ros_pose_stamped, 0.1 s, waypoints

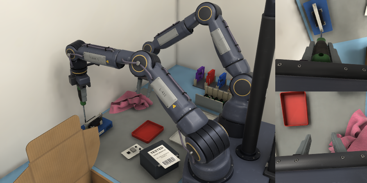R 530 -144 134, 3 34 -94, 100 -8 0, 50. L 666 133 225, 5 0 -100, -90 44 -5, 32. Base. Camera -202 952 939, 49 -70 -52, -83 -55 -5
right_pose: {position: {x: 0.5298, y: -0.1442, z: 0.1340}, orientation: {x: -0.724, y: -0.668, z: -0.127, w: 0.118}}
right_gripper: {position: 0.0500}
left_pose: {position: {x: 0.6657, y: 0.1332, z: 0.2252}, orientation: {x: -0.528, y: 0.849, z: -0.015, w: 0.021}}
left_gripper: {position: 0.0320}
base: {forward: 0.0000, left: 0.0000, turn_left: 0.000}

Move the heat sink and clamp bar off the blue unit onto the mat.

right_pose: {position: {x: 0.5293, y: -0.1446, z: 0.1341}, orientation: {x: -0.724, y: -0.668, z: -0.128, w: 0.118}}
left_pose: {position: {x: 0.6651, y: 0.1328, z: 0.2255}, orientation: {x: -0.298, y: 0.954, z: -0.011, w: 0.022}}
left_gripper: {position: 0.0001}
base: {forward: -0.0004, left: -0.0006, turn_left: 0.001}
